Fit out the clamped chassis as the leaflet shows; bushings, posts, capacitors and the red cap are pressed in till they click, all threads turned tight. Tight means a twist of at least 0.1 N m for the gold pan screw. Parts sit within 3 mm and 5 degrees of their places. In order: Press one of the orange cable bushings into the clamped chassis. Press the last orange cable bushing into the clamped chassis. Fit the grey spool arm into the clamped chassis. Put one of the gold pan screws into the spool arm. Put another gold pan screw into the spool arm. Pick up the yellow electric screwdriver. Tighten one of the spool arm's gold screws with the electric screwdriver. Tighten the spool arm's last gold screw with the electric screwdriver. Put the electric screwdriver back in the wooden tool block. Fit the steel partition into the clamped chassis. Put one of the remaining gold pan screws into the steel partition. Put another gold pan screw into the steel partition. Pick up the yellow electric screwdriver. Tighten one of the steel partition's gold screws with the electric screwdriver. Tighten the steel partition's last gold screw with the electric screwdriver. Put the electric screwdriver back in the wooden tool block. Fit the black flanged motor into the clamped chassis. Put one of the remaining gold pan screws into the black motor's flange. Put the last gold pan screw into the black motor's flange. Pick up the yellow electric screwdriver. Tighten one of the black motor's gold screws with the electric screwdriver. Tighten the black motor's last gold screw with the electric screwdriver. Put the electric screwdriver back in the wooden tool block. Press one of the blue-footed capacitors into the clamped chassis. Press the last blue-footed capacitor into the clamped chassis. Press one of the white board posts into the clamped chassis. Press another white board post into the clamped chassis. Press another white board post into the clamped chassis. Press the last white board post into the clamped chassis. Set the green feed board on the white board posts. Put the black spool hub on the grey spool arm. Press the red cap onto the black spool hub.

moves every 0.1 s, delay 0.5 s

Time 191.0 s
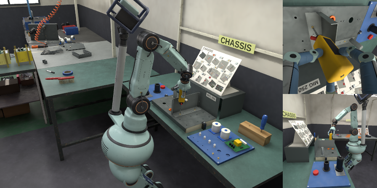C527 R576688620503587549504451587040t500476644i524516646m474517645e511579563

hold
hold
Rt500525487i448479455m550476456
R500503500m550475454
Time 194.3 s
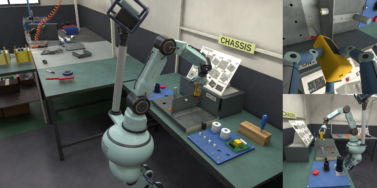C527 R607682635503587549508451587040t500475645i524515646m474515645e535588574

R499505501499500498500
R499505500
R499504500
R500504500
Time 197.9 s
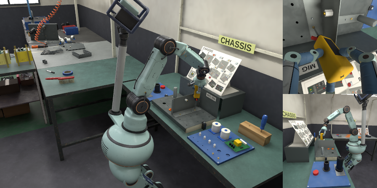C527 R607687636505588547506452588040t500477644i524517646m474517645e536588575

R500499500i449479455m551478456
hold
hold
R500502500
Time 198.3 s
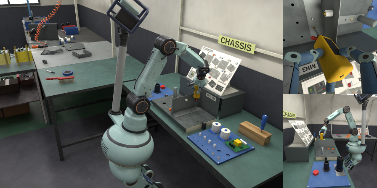C527 R607687636505588547506453588040t500476645i524516646m474517645e536588575

R500504500
R500504500m551478457
R500504500
hold
hold
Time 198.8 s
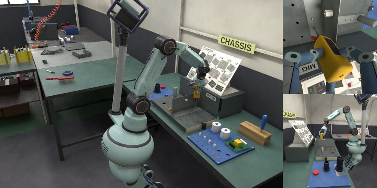C527 R607687636505588547506453588040t500476645i524516646m474517645e536588575

hold
hold
hold
hold
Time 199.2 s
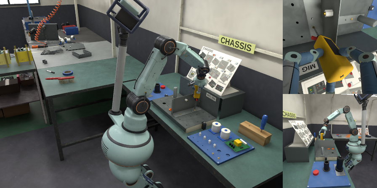C527 R607687636505588547506453588040t500476645i524516646m474517645e536588575

hold
hold
R500501500
R500499500m551477455
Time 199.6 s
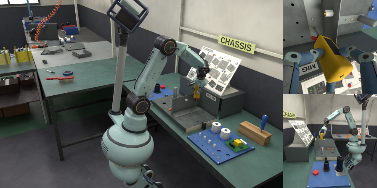C527 R607688636505588547506453588040t500476645i524516646m474517645e536588575

R500499500m551475452
Rm551474450
hold
Rm550474452
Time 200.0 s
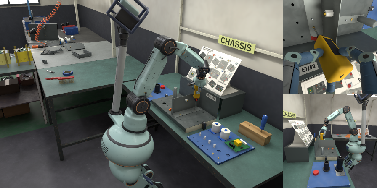C527 R607688636504588547505453588040t500476645i525515646m475518645e536588575

hold
hold
R501499500500496499500
R501498500500491499500
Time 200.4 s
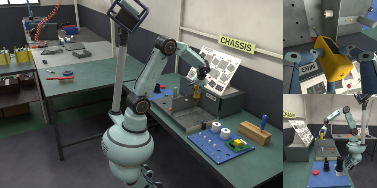C527 R607688636504588547505453588040t500476645i526514646m476518645e536588575

R501493500500493500500
R501486499t501525487i447480454m550477454
R502479496501501500500
R506473492501503499500
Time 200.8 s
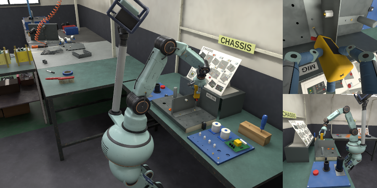C527 R607687636502589546501454589040t500475645i525514646m475517645e536589575

R514472481500507500500
R523473471500510500500
R530477464500513500500
R533482461500514500500
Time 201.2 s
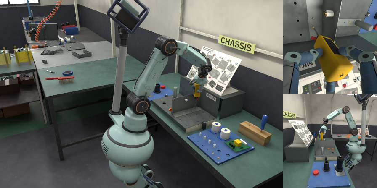C527 R608681635501588547499453588040t500476645i525514646m475517645e536588574

R535487461500515501500
R536490462500516500500
R538493463500516500500t501525487m550477456
R539495464500516500500
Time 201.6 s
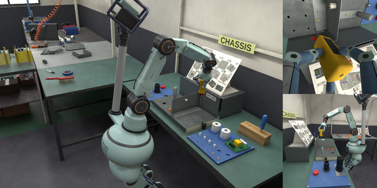C527 R617671624507588546511453588040t500476645i525514646m475517645e534586570

R542496465500516500500
R544496467500516500500
R545497469500516500500
R545498471500516500500
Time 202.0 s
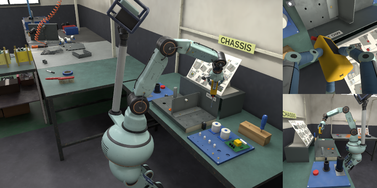C527 R633666607517588544531453583040t500476645i525515646m475517645e539588567

R547499473500517499500
R548501475500517499500
R549505477500517500500
R547510479500516500500
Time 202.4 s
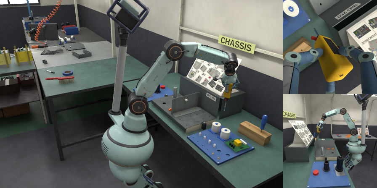C527 R652665592526588539550453573040t500476645i525515646m474516645e550595564

R539517482500514499500
R528521487500510499500
R515519494500505499500
R505515499
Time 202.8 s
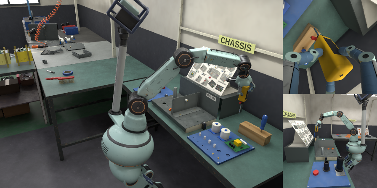C527 R673666580534589531567454558040t500476645i525515646m474516645e564606561

R500508501
hold
hold
hold
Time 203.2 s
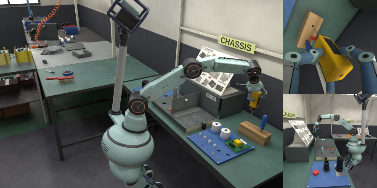C527 R686675574539588526575453547040t500476645i525515646m474516645e574619559

R500502500
R501506500499500500500
R501511500
R501512500
R500512500
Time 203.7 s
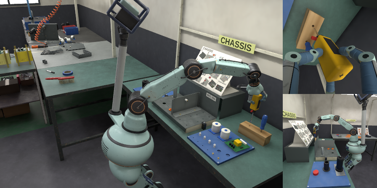C527 R686676574539588526575453547040t500476645i525515646m474516645e574618559

R500511500
R500514500
R500518500
R500521500
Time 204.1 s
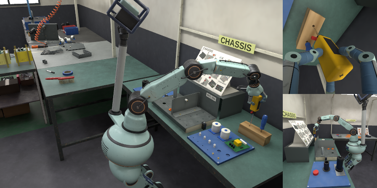C527 R686680574539589525575454547040t500476645i525515646m474516645e575620560

R500522499
R500521499
R500518499
R500512500
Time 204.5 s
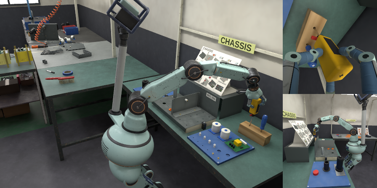C527 R687686575539589525575454547040t500476645i524515646m474516645e576621560

R500507500t501519491i454479465m543479469
Rt500507498i482493494m518493494
R500502499t500499500i501500500m499500500
Rt500497500i502502500m498502500
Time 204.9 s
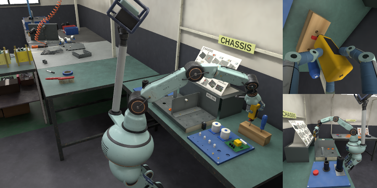C527 R687696575539589526575454547040t500476645i524515646m474516645e577623560

Rt500495500i503502500m496502500
Rt500485500i509505500m490505500
Rt500487501i510505500
Ri508505500m496502501
